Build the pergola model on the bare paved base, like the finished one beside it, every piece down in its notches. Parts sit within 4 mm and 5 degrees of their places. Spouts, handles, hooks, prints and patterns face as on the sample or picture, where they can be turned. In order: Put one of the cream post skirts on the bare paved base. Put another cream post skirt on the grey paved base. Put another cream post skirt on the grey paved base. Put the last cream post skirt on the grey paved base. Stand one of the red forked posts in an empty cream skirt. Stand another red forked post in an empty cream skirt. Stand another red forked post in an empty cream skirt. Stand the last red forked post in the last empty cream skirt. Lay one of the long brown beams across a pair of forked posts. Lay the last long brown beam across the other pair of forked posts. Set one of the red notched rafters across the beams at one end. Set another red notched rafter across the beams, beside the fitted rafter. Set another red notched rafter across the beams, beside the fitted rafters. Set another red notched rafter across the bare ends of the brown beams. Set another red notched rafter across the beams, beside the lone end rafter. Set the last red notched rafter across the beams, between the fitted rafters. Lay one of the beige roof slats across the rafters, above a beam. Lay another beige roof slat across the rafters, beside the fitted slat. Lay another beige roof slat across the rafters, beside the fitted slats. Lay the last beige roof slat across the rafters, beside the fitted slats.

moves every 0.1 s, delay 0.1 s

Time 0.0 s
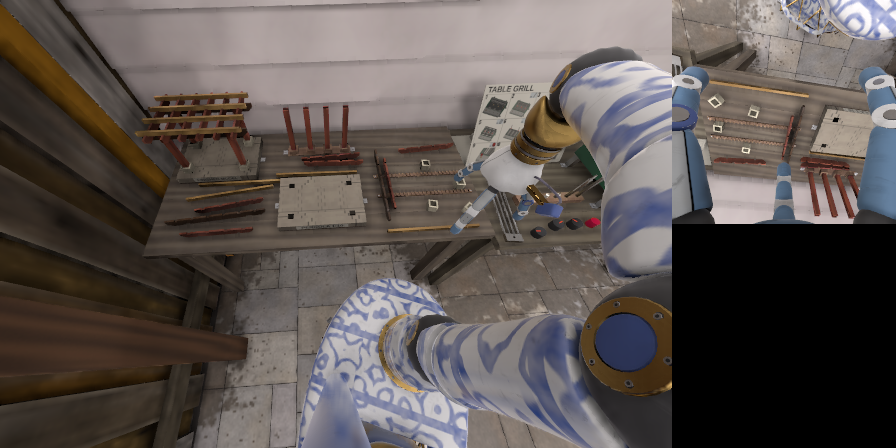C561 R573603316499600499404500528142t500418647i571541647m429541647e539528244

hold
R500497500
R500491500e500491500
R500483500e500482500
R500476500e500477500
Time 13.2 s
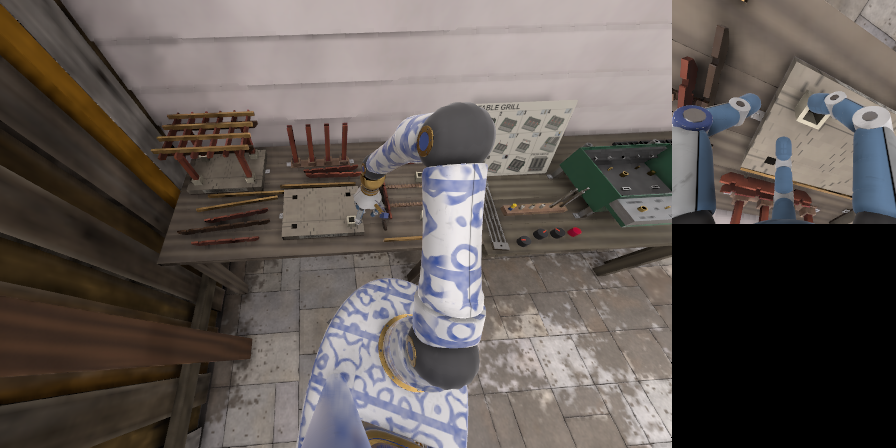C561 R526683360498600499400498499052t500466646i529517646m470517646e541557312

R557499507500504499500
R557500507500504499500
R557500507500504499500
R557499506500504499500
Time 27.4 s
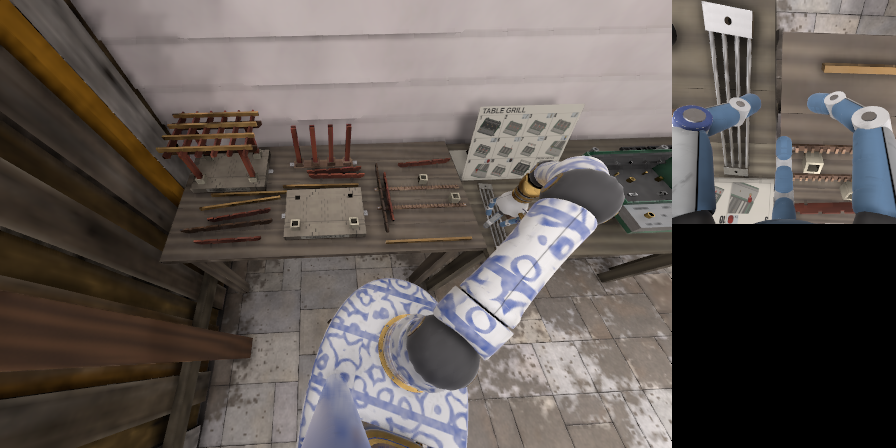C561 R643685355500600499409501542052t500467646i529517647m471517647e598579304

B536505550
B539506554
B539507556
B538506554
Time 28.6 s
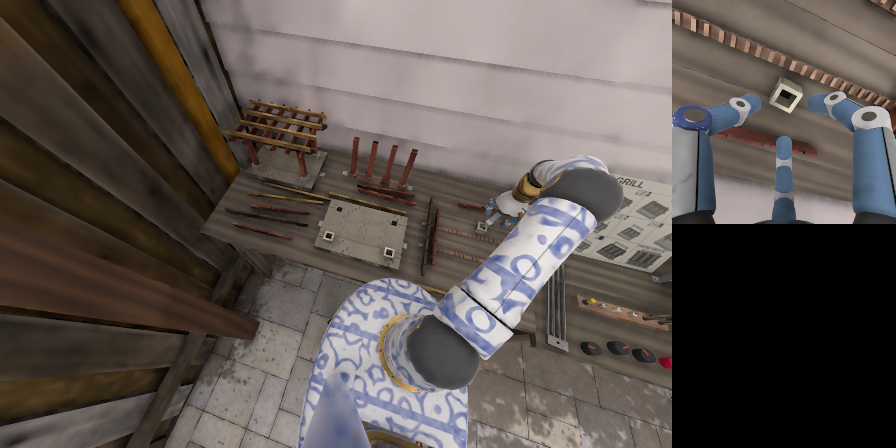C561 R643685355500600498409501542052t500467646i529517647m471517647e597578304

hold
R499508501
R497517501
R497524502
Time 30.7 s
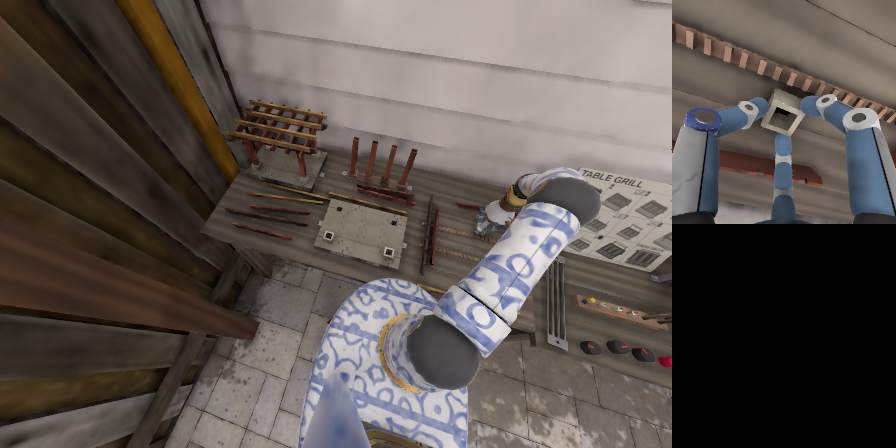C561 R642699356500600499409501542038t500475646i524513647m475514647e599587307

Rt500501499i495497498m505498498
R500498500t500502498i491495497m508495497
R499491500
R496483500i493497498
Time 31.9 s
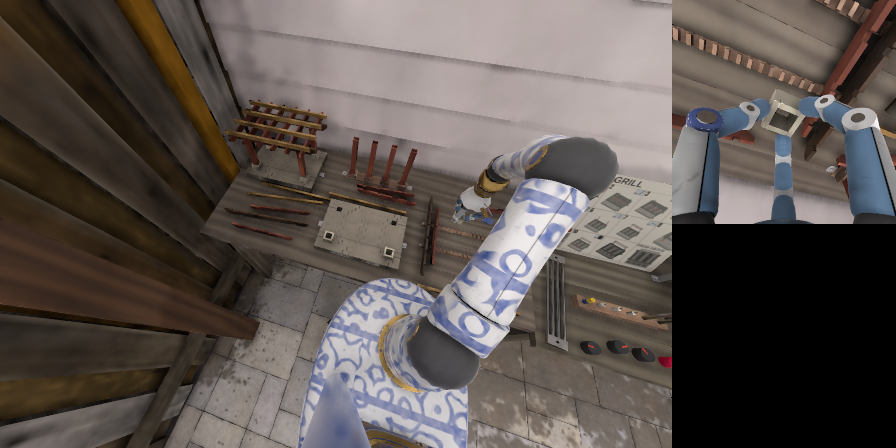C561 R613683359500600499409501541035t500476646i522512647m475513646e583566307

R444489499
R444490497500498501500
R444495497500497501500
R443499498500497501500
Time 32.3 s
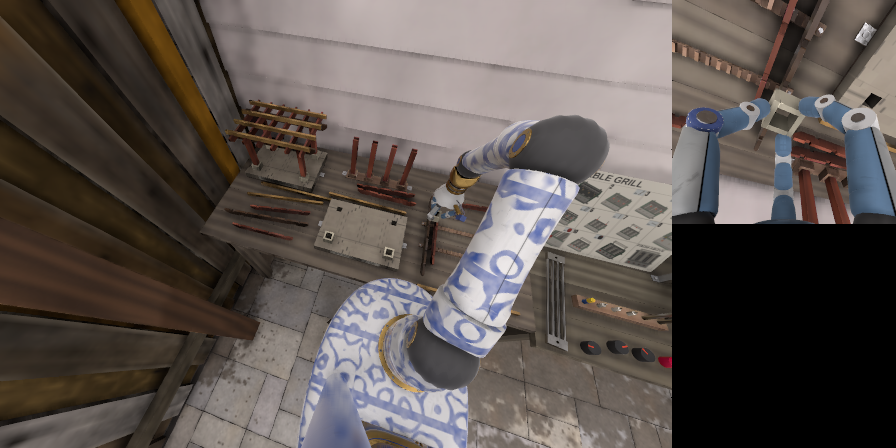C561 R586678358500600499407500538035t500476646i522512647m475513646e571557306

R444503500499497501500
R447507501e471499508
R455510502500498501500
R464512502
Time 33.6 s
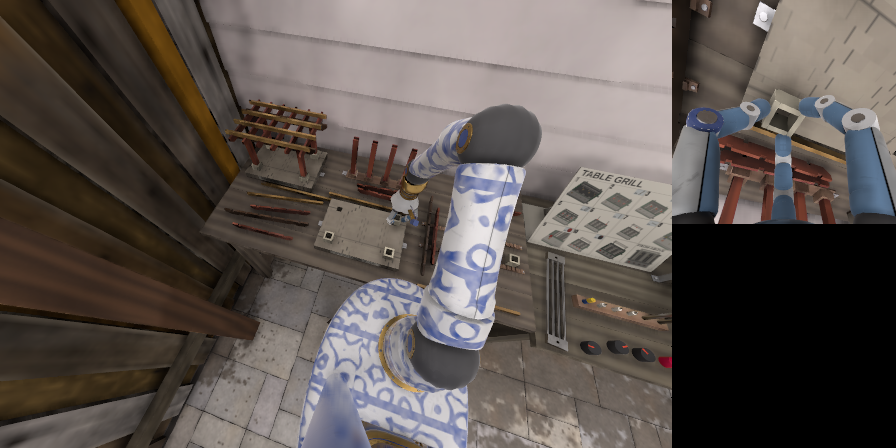C561 R555687358499600499406500534035t500476646i522513647m475513646e554557312

R499507501
R500507500
R501506500
R500504500
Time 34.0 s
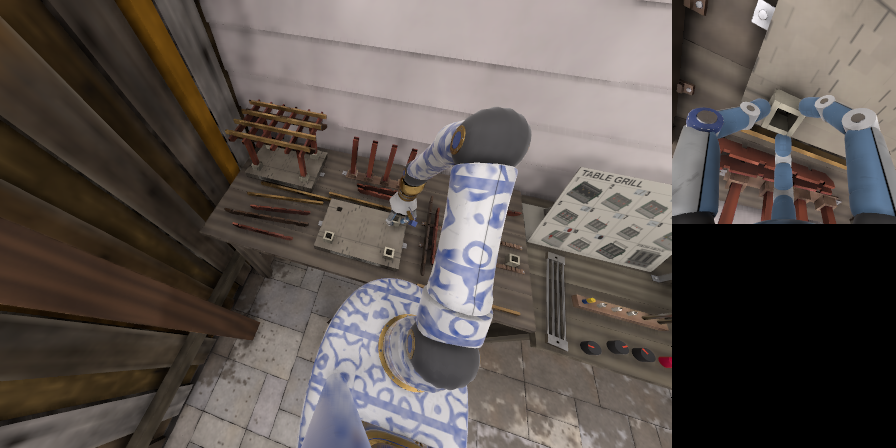C561 R555690359500600498406501534035t500476646i522513647m475513646e553560314

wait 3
Rt500501499i497499499m503499499
Rt500501500i499500500m501500500
Rt500499500i501501500m499501500
Rt500498500i502501500m499501500
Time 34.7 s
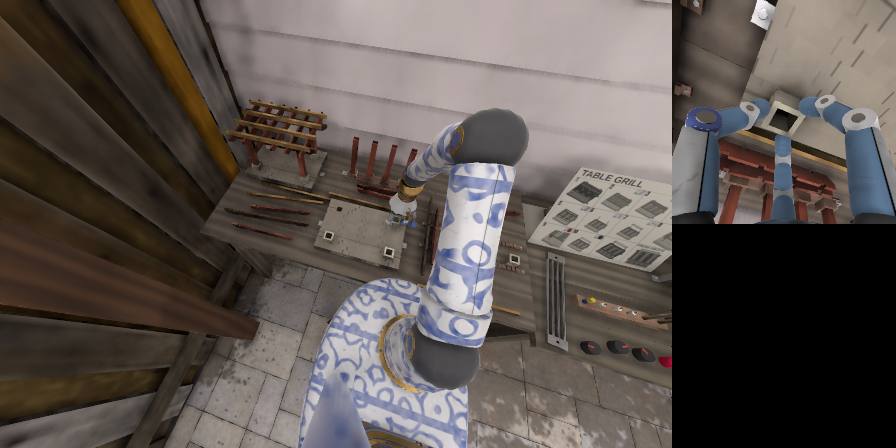C561 R555691359500600498406501534036t500476646i522513647m475513646e553560315

R500500500t500497500i502501500m498501500
Rt500497500i502502500m498502500
Rt500493500i506504500m495504500
Ri505503500m497503500
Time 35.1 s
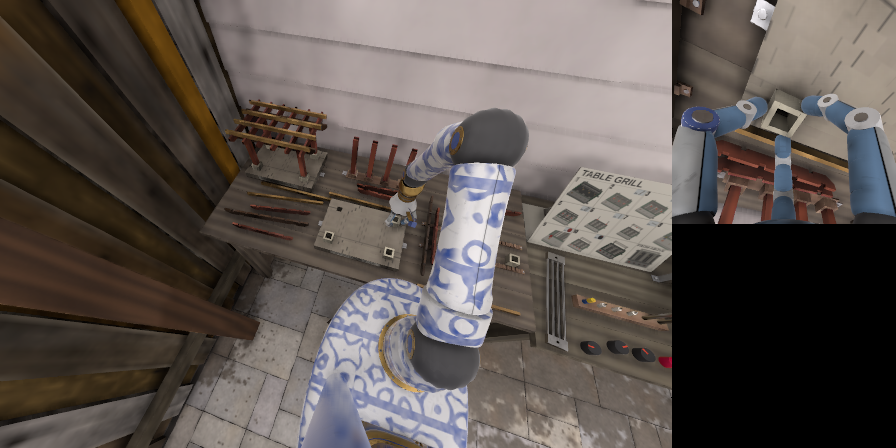C561 R555691359500600498406501534042t500473646i525514647m472515647e553560315

Rt500495501m499501500
hold
R500494500m501500500
R500485500
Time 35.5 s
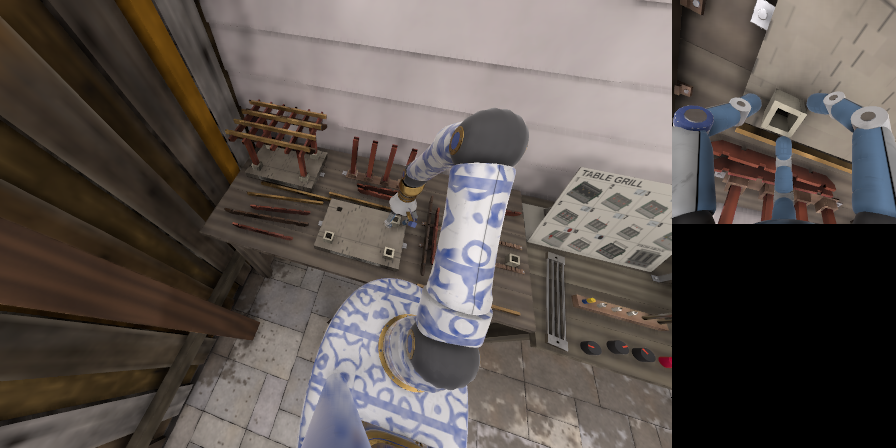C561 R555691359500600498406501534051t500467647i529517647m470517647e553560315

R506477498500501500500
R515473495500502500500
R526475491500507499500
R536481487499513499500
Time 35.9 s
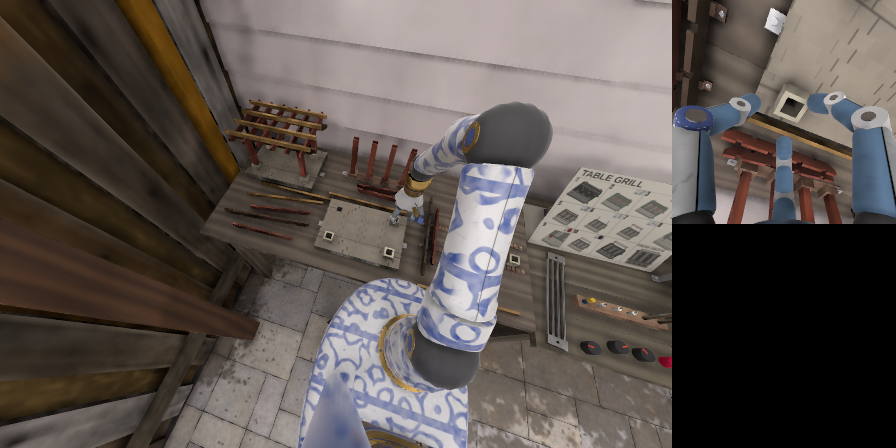C561 R559681357500600499407501536051t500467647i529517647m471517647e554555310

R540488486499516499500
R541494486499518498500
R539496486499518498500
R539497486499518498500
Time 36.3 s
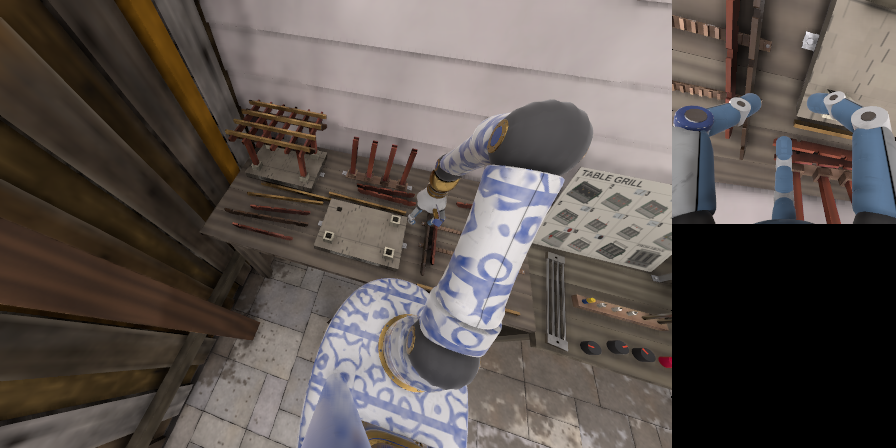C561 R576677352502600497418503557051t500467647i529517647m471517647e560551304

R540498486499519498500
R539499486498519499500
R539500486498518499500
R540500487499518498500
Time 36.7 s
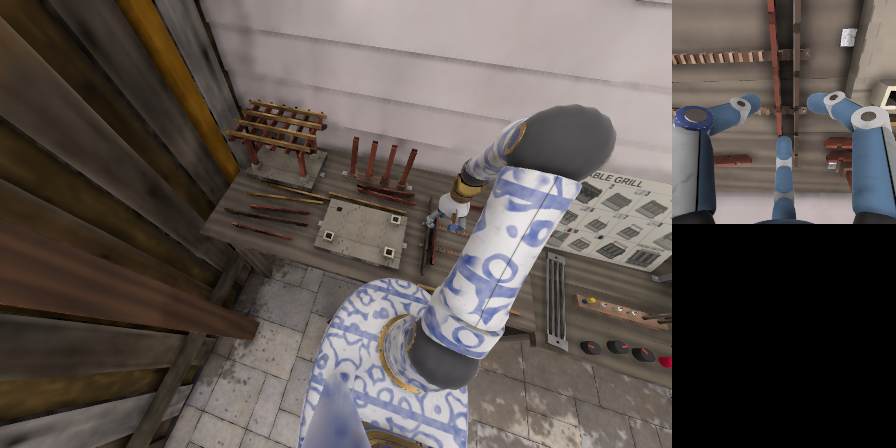C561 R592676346502600495436506577051t500467647i529517647m471517647e565551303

R539500486499519498500
R539501487498519499500e512507503
R539502486498518499500e513510504
R539503487498518499500
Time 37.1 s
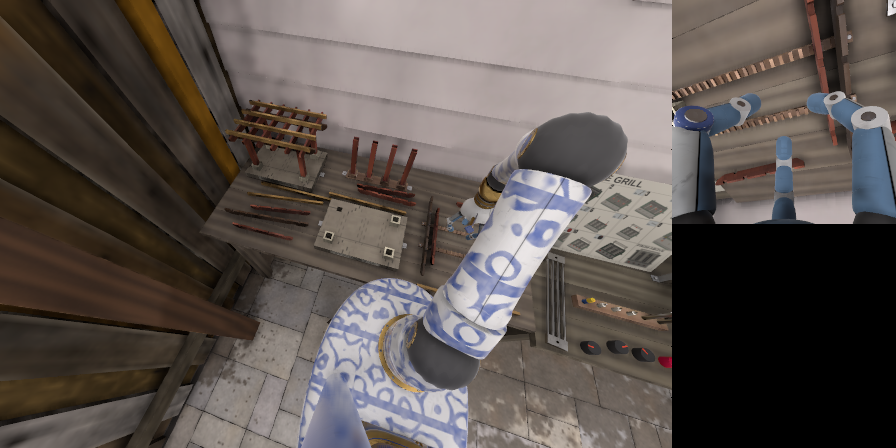C561 R609676340502600492460508591051t500467647i529517647m471517647e571554303

R539503486499519499500
R540504486499519499500
R539505486498518499500
R539505486498518499500
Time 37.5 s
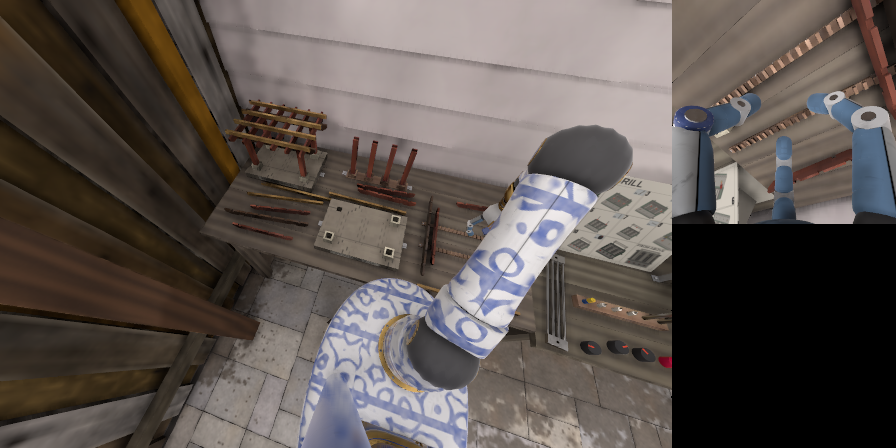C561 R625678335501599489486511598051t500467647i529517647m471517647e578559304

R539505487498518500500
R539506486499518500500
R539508486499519500500
R539508486498519499500
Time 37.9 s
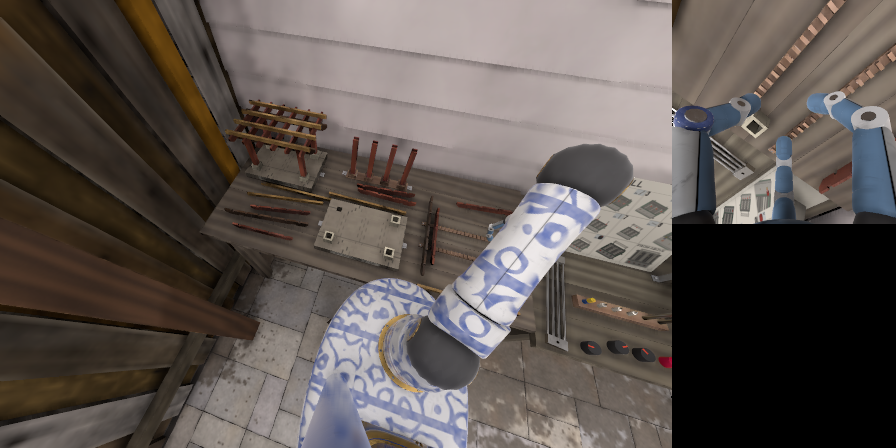C561 R639680330498599487509514599051t500467647i529517647m471517647e588566304

R539510487498516499500
R537513487499512500500
R530516489500508500500
R519516493500504500500
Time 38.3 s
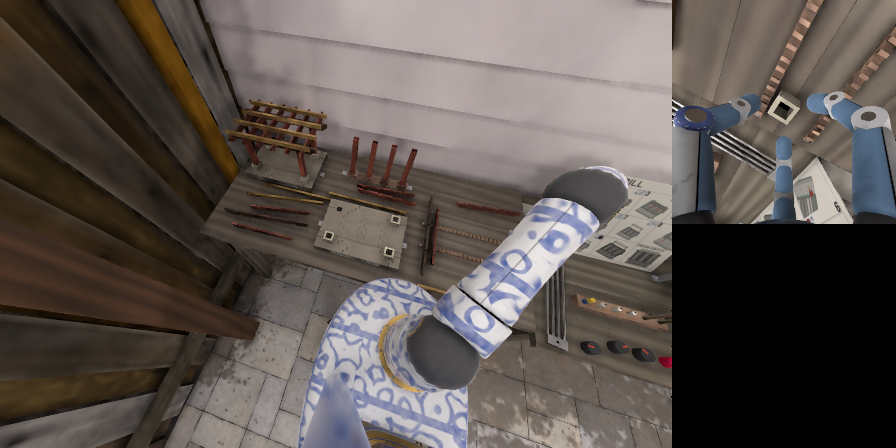C561 R657685324494599485533516593051t500467647i529517647m471517647e598578303

R509512497
R503505499500500499500
hold
hold
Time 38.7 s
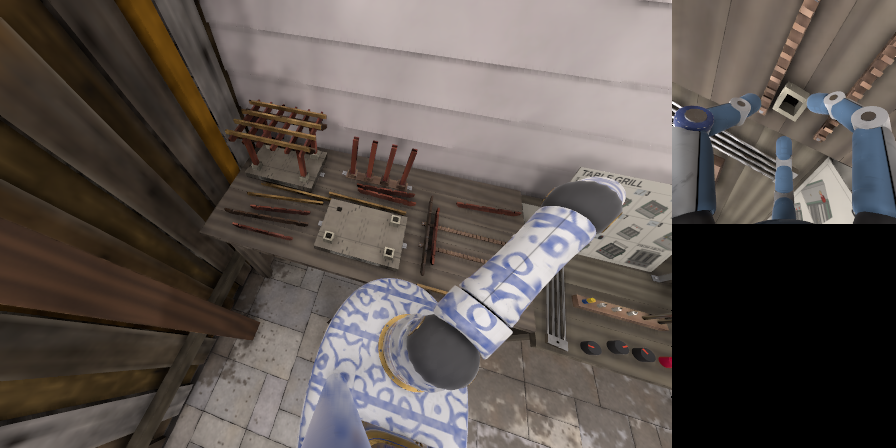C561 R661689323493599485535517592051t500467647i529517647m471517647e602584302

R500500500
R499503501
R497507503
R496512504501499500500
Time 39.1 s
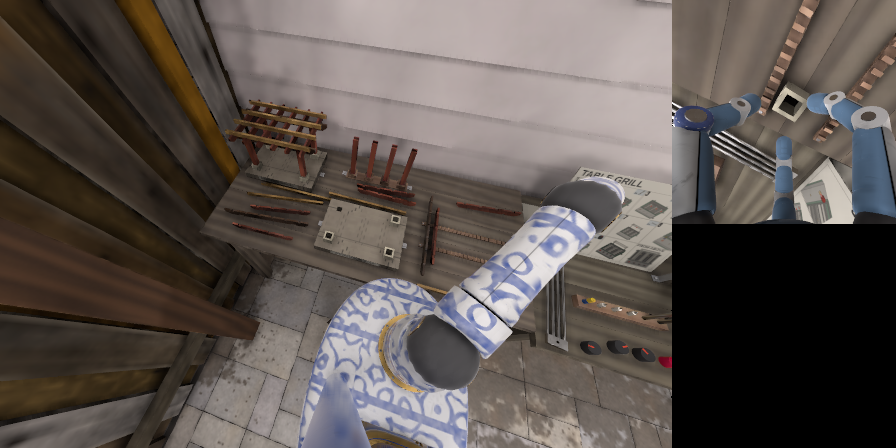C561 R660690323494599485535516592051t500467647i529517647m471517647e602584303

R498517502
R499518500
R500515500
R499509500
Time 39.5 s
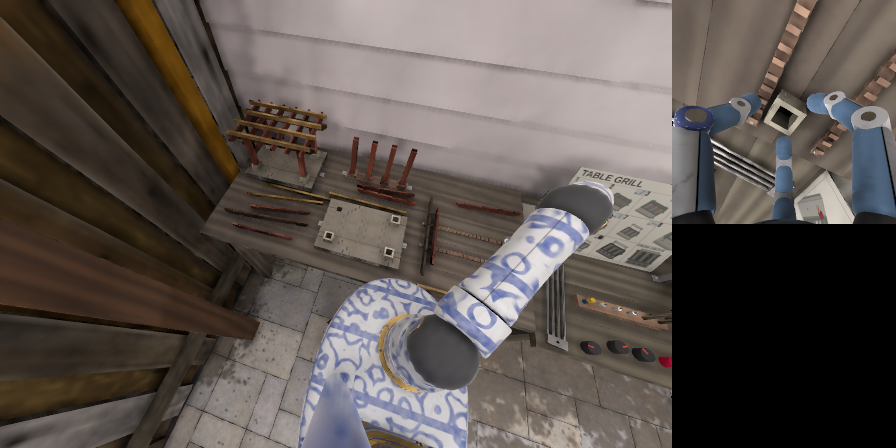C561 R660696324494599486534516593051t500467647i529517647m471517647e603588303

hold
hold
hold
Rt500506500i495497500m504498500
hold
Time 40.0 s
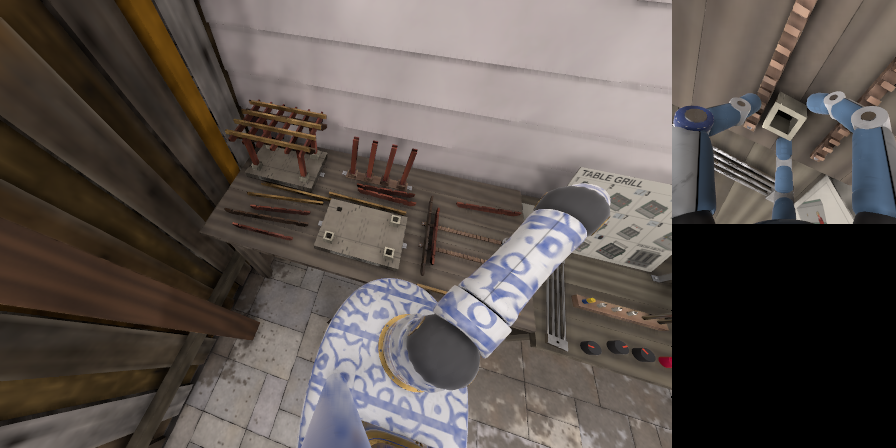C561 R659698324494599486534516593051t500467647i529517647m471517647e603589304

Rt500506500i495497500m504498500
Rt500506500i495497500m504497500
Rt500506500i495497500m504497500
Rt500506500i499500500m501500500
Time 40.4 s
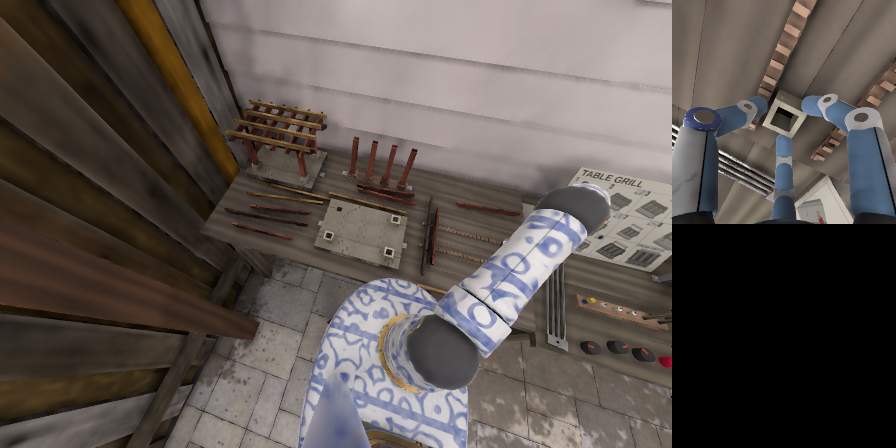C561 R659698324494599486534515593039t500474647i524514647m475515647e603589304

Rt500501499i498499499m502500499
Rt500504498i493497497m506497498
Rt500504498i492495497m508495497
hold
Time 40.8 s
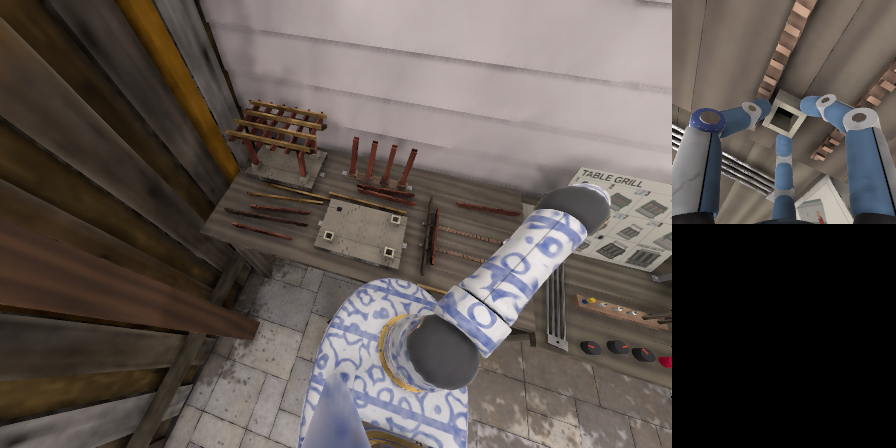C561 R659698324494599486534515593036t500477647i523513647m475514647e603589304

R500495500i493497498m507497498
R499487501
R491480503
R478476507
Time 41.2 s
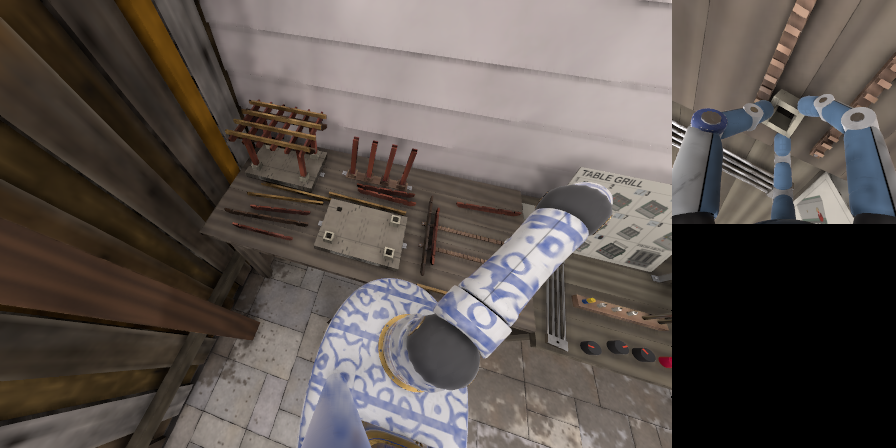C561 R659696324494599486534515593032t500480645i522511647m476512646e603587303

R465477512e473469510
R456480515
R450484517
R448487518
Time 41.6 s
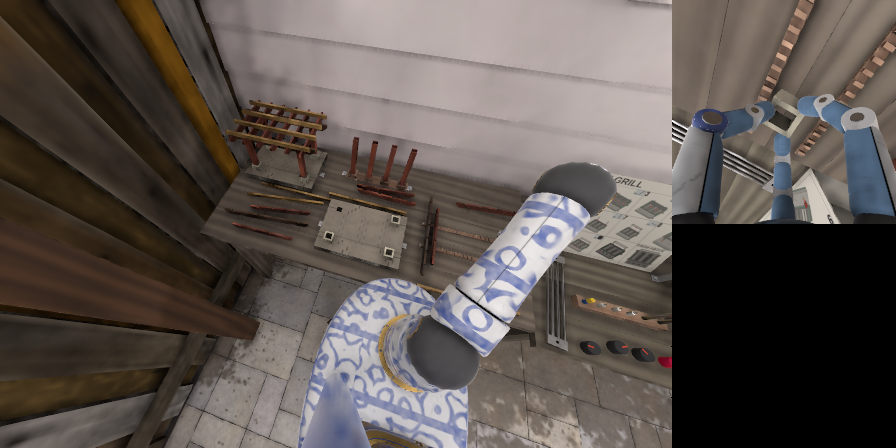C561 R646687328495599486534515593031t500481645i522511647m476512646e593575306

R447489518
R447491518
R448492517
R447492517
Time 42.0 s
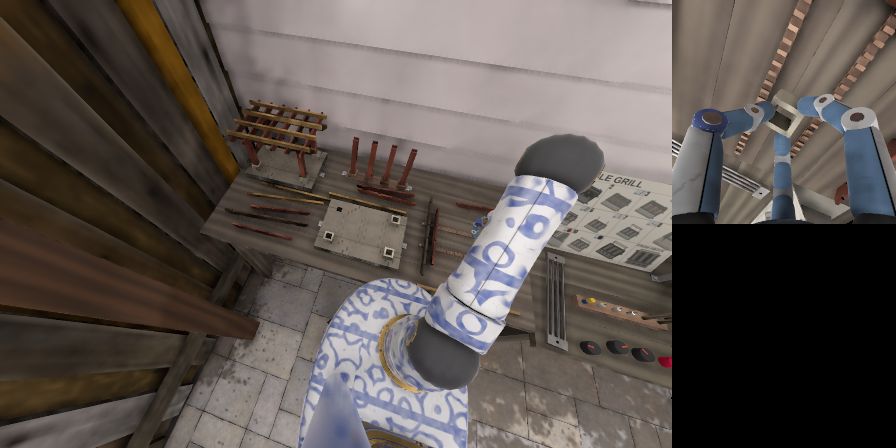C561 R627683334495599486534515593031t500481645i522511647m476512646e579565309

R447493518
R447493518500499501500
R448494518
R448494517
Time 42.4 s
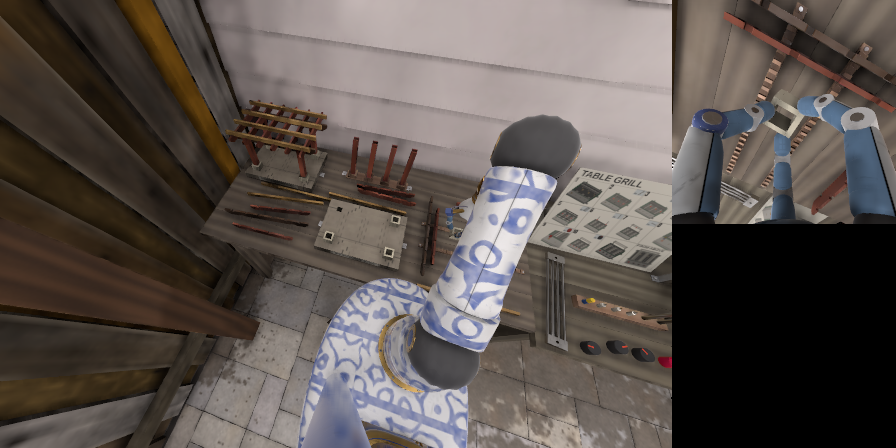C561 R605680341495599486534515593031t500481645i522511647m476512646e566559310

R447495517
R447495518
R447496518e468498503
R447497518e469500503
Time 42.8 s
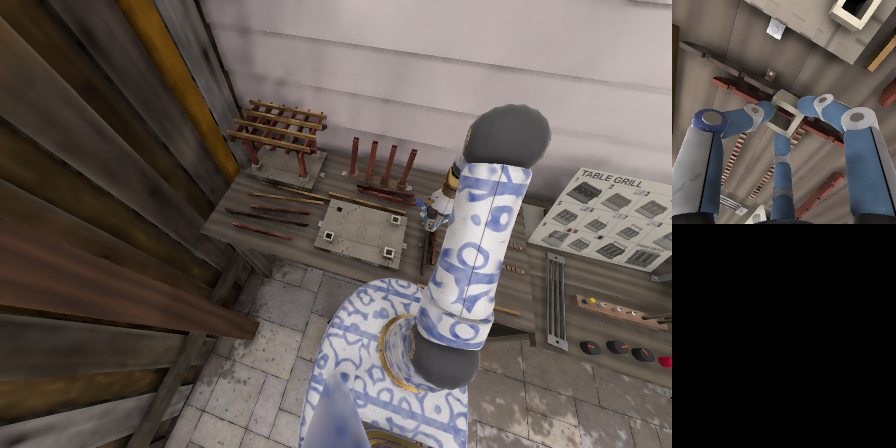C561 R580677349495599486533515593031t500481645i522511647m476512646e554556311

R446497518500499500500
R447498517
R447498517
R447499518
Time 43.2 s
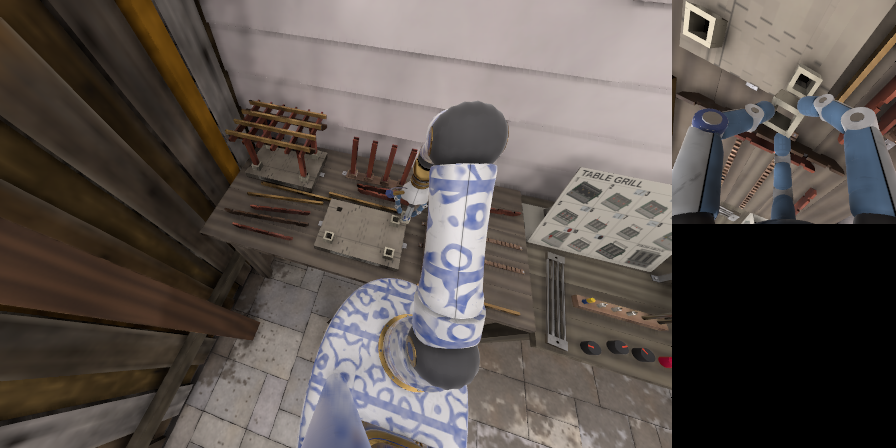C561 R557676356496599485532515593031t500481645i522511647m476512646e541556312

R447499517
R447499517
R447500517
R447502518
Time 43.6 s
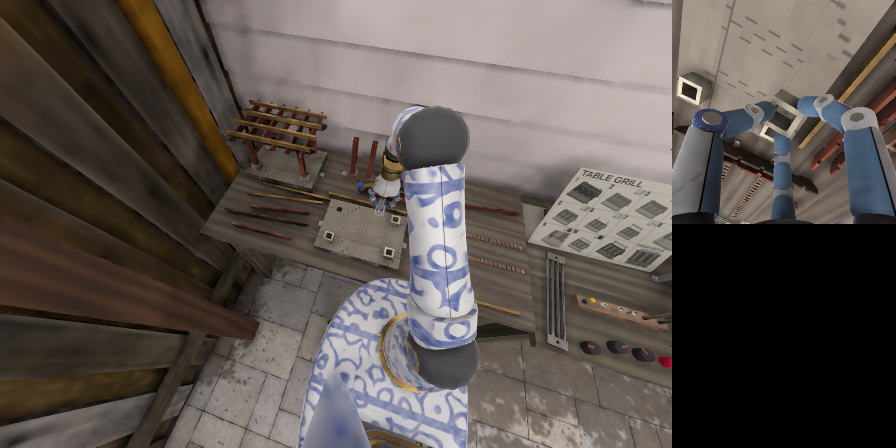C561 R535676364496599485532515593031t500481645i522511647m476512646e530559313

R448505517500499501500
R450508517
R456512514
R465516511
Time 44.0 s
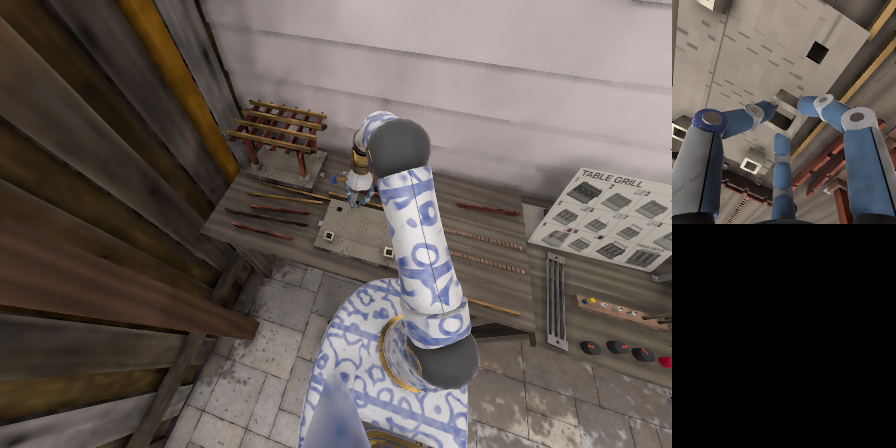C561 R513678371496599485532516594031t500481645i522511647m476512646e520566316

R477518507
R489517504
R496512502
hold
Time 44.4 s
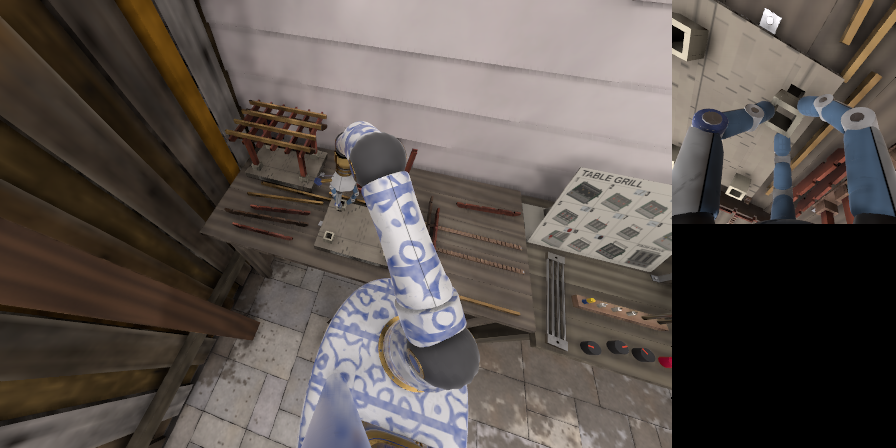C561 R503685374496599485531516594031t500481645i522511647m476512646e515574319

R500501500
hold
hold
R500499503497501502500
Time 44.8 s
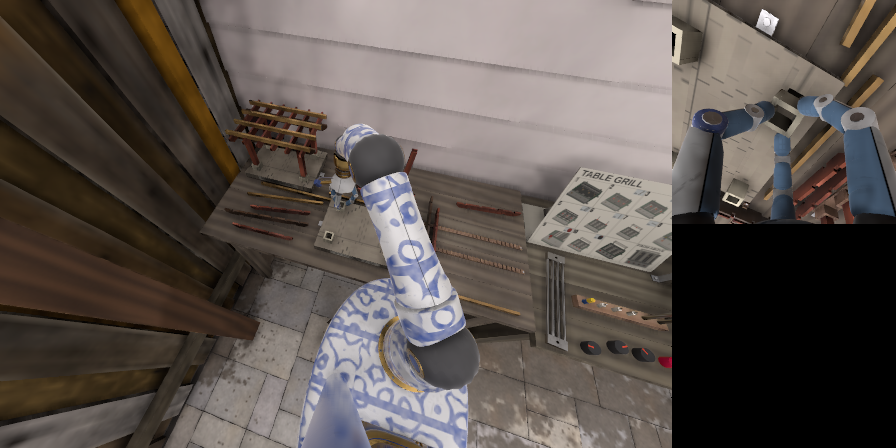C561 R502686374495599485531516594031t500481645i522511647m476512646e515575319

R499499505493502503500
R498500506491502503500
R498500505491502503500
R499500503494501502500
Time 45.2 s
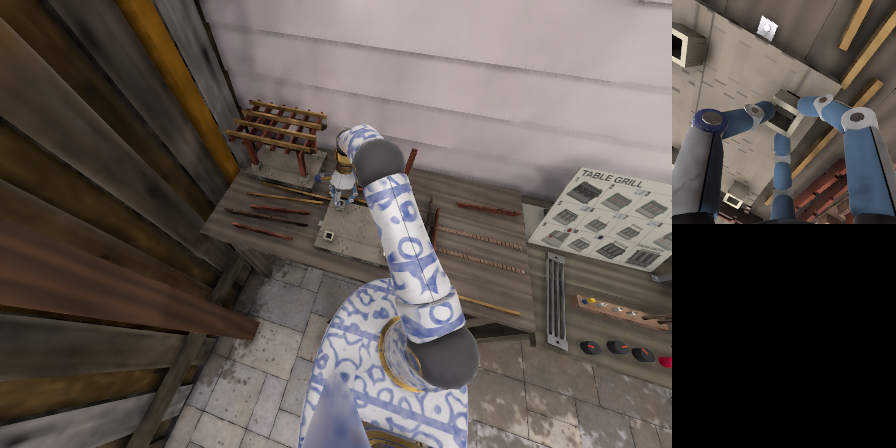C561 R501686376492597476533526591031t500481645i522511647m476512646e517580322

hold
hold
hold
R499503500
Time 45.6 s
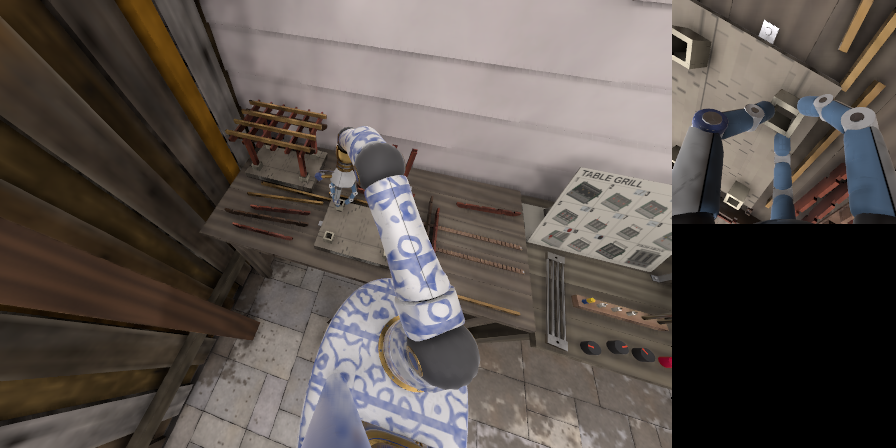C561 R501686376490596472533529590031t500481645i522511647m476512646e518585325

R499506501
R499507501501500500500
R500507500
R500507499
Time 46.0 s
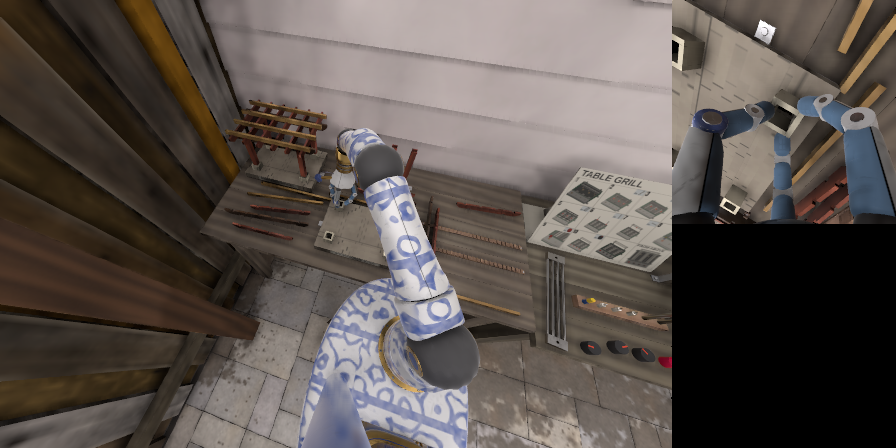C561 R501688377490596473533529590031t500481645i522511647m476512646e518586325

R500506500
R500504500
hold
hold
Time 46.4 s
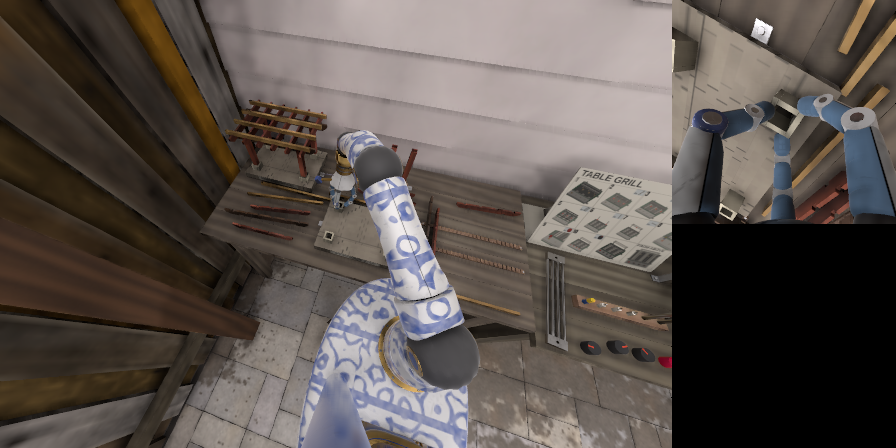C561 R501690377490596473533529590031t500481645i522511647m476512646e518587325

Rt500499500i495499498m505499498
Rt500493501i500502499m501502499
Rt500487501i505505500m496504500
Rt500486501i507506500m495505500
Ri507506501m495505501
Ri504503500
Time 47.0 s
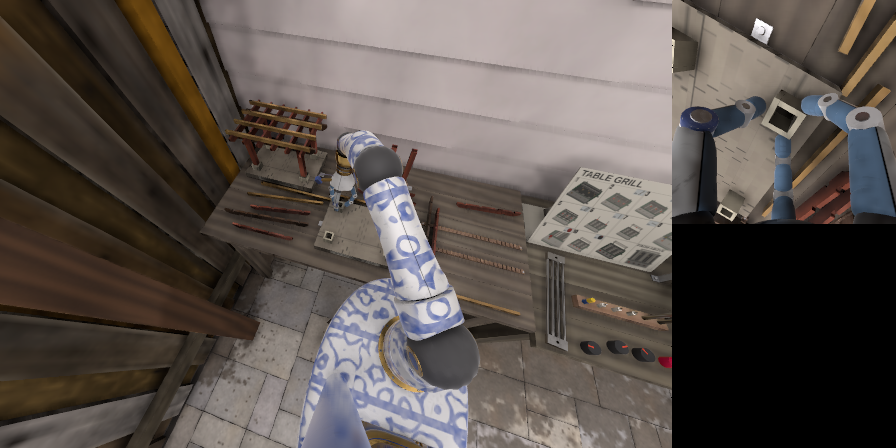C561 R501691376490596473533529590045t500470646i526514646m473515646e518587325

Rm499501500
hold
R501494500
R501486500
